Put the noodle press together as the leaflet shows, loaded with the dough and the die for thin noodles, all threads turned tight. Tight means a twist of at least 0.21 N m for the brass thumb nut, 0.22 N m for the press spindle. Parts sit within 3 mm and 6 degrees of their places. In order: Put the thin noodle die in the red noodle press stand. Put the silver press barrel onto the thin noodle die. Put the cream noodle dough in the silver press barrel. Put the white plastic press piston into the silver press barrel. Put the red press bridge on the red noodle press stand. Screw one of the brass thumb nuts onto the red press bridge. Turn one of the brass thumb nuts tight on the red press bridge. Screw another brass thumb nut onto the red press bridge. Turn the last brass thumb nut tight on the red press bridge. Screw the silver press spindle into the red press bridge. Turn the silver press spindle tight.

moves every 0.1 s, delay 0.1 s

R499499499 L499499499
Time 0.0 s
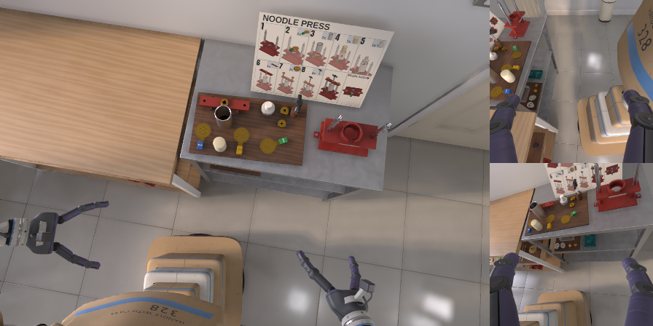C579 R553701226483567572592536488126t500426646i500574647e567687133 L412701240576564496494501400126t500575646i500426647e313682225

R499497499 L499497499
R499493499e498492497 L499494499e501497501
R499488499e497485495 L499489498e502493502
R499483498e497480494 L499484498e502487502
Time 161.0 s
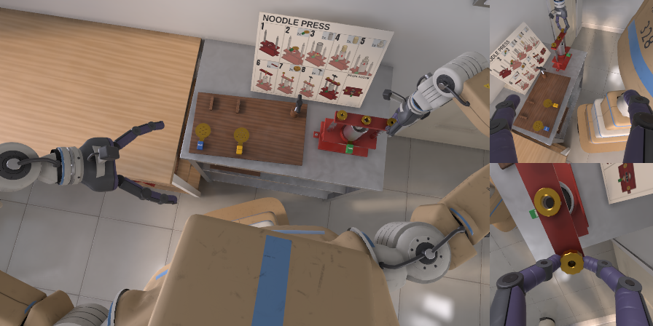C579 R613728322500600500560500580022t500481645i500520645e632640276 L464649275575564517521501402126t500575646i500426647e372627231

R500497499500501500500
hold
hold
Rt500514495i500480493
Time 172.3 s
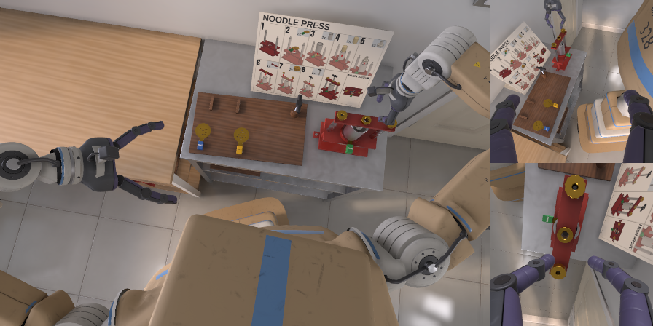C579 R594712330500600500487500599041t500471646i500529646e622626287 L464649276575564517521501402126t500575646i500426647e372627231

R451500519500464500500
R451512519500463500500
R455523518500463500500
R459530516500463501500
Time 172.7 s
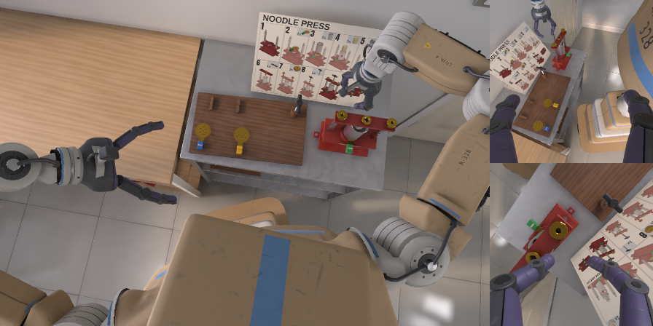C579 R574716338501600500438501579041t500471646i500529646e604626299 L464649275575564517521501402126t500575646i500426647e372627231

R463536514500464501500
R466540514501464501500
R468540514501464501500
R468541513501465500500
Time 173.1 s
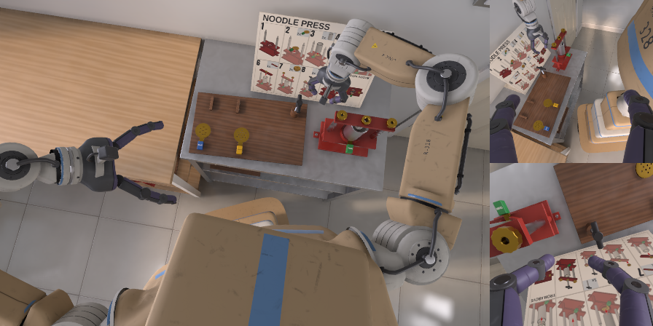C579 R559732344500600499407501537041t500471646i500529646e587635306 L464649275575564517521501402126t500575646i500426647e372627231

R470538512502474500500
R474532510502485501500e462535502
R485520506e476526500
R496508501501498500500
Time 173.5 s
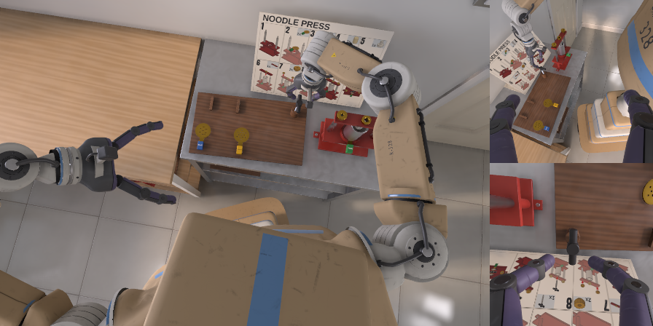C579 R548746349500600499401500511041t500471646i500529646e572646308 L463649275575564517521501402126t500575646i500426647e372627231

hold
hold
hold
R501499499500501500500
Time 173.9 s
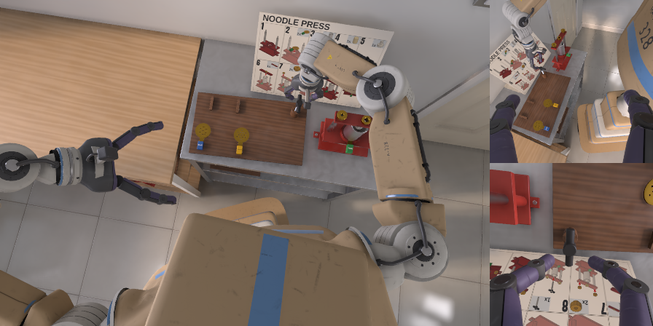C579 R548746349500600500401500511041t500471646i500529646e572646308 L464649275575564517521501402126t500575646i500426647e372628231

R501507499
R502520498
R503527498
R502525498
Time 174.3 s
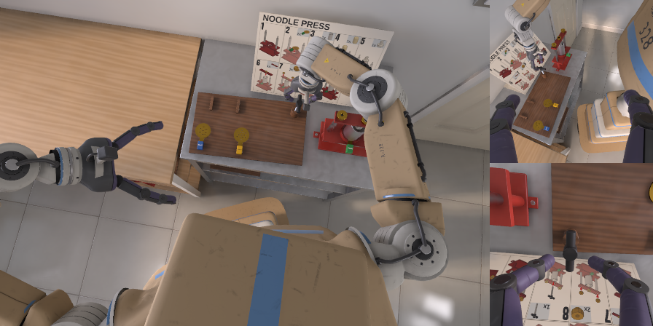C579 R549753349500600499401500511041t500471646i500529646e569652307 L464649275575564517521501402126t500575646i500426647e372628231

R501516498
R500506498
hold
hold
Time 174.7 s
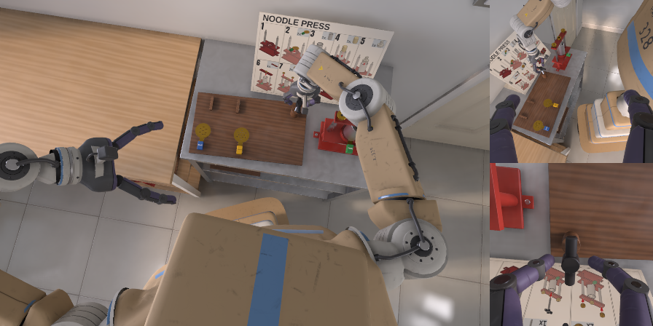C579 R548758349500600500401500511041t500471646i500529646e567656306 L464649275575564517521501402126t500575646i500426647e372628231

Rt500504500i500495500
hold
Rt500504500
Rt500504500i500495500
Rt500504500i500495500
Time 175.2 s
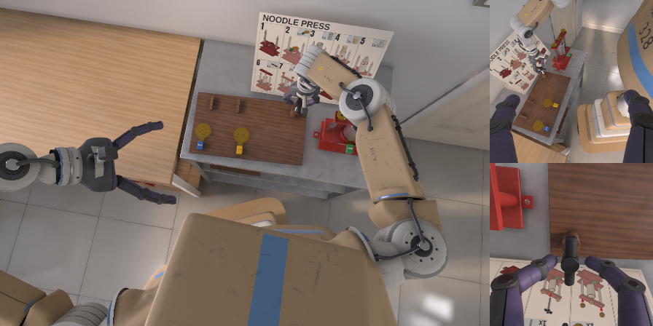C579 R548758349500600500401500511032t500475646i500524646e567656306 L464649275575564517521501402126t500575646i500426647e372628231

Rt500504500
Rt500504500i500495500
Rt500504500i500496500
Rt500504500i500495500
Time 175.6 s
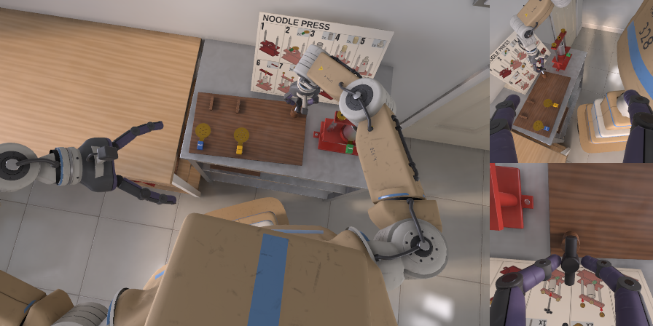C579 R548758349500600500401500511021t500481646i500519646e567656306 L464649275575564517521501402126t500575646i500426647e372628231

Rt500499500i500499500
Rt500509497i500485494
Rt500519491i500471485
Rt500527486i500463478
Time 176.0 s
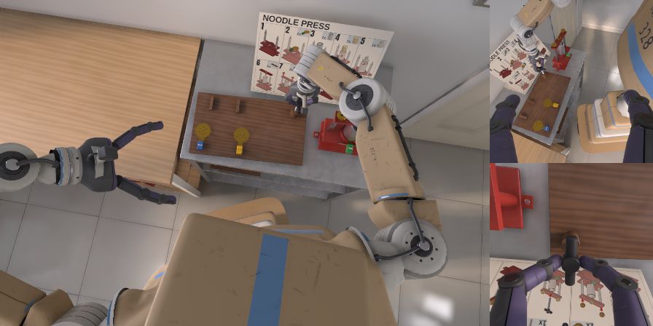C579 R548758349500600500401500511016t500482645i500515646e567656306 L464649275575564517521501402126t500575646i500426647e372628231

R501498498i500465479
Ri500464479
Rt500525488
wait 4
R503498498
